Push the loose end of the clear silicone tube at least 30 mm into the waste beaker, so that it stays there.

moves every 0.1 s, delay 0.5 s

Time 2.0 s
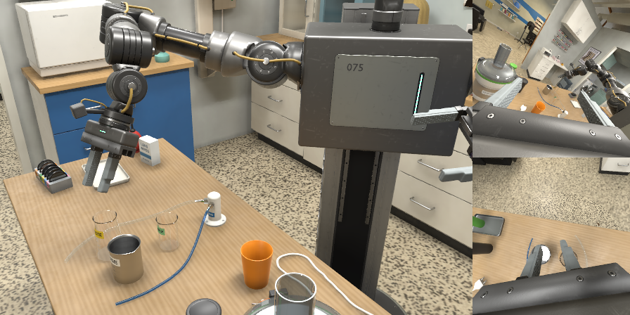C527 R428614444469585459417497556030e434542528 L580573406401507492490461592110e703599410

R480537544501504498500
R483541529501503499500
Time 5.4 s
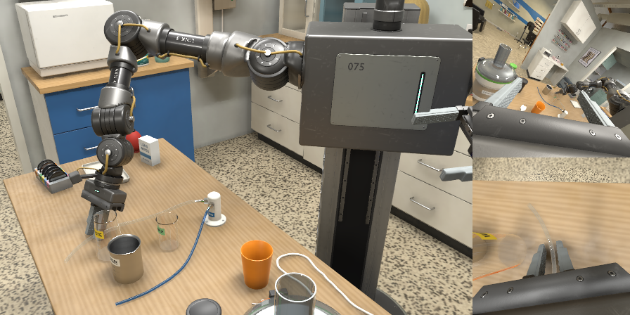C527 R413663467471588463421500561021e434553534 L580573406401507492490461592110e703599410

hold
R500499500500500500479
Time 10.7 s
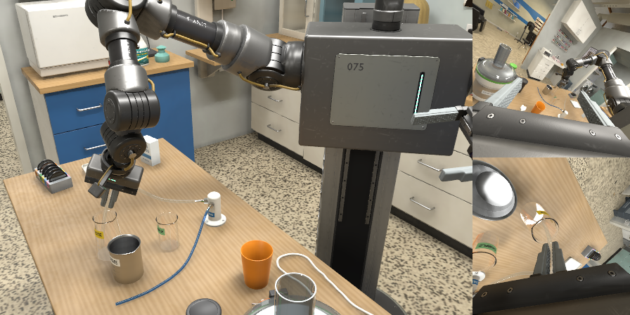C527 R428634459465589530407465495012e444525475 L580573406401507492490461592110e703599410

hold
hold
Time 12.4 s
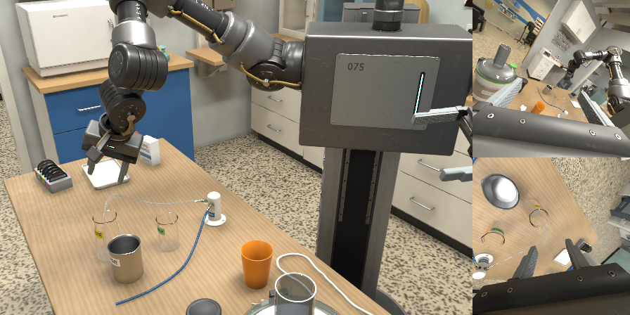C527 R431611457465589529407465495055e451510482 L580573406401507492490461592110e703599410

hold
hold
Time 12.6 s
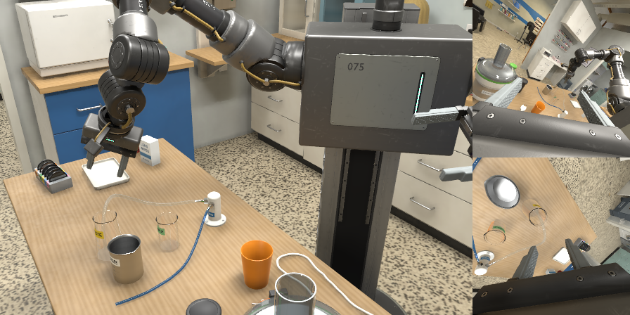C527 R431610456465589529407465495055e451509483 L580573406401507492490461592110e703599410

hold
hold
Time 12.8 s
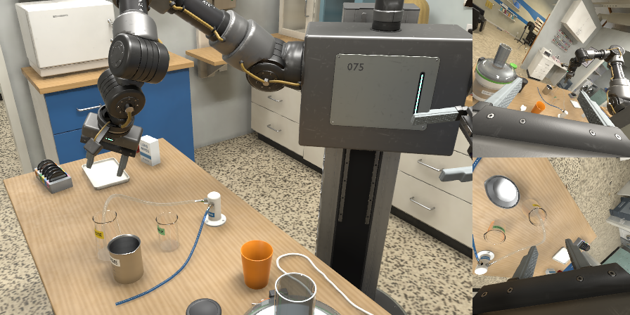C527 R431610456465589529407465495055e452509483 L580573406401507492490461592110e703599410

hold
hold
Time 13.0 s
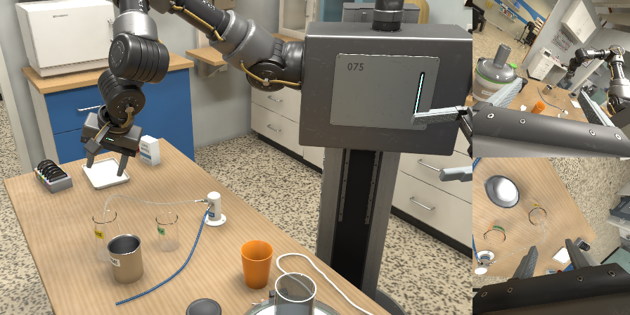C527 R431610456465589529407465495055e452509483 L580573406401507492490461592110e703599410

hold
hold
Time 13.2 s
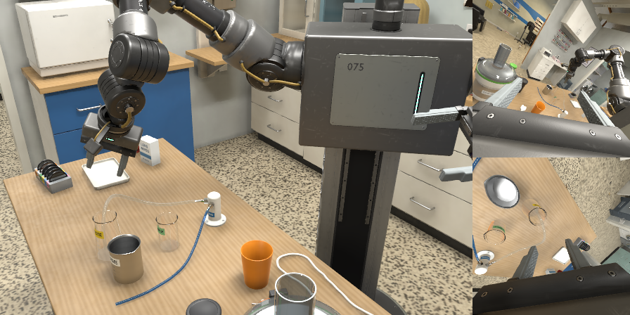C527 R431610456465589529407465495055e452509483 L580573406401507492490461592110e703599410

hold
hold
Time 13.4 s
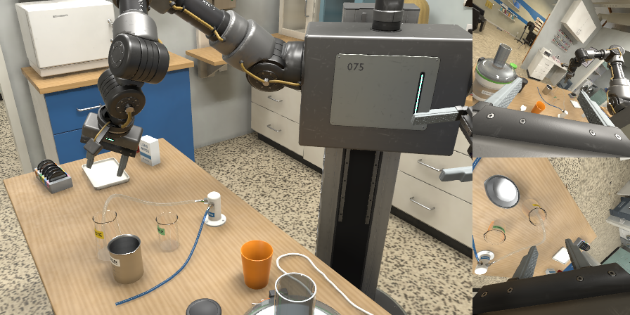C527 R431610456465589529407465495055e452509483 L580573406401507492490461592110e703599410

done
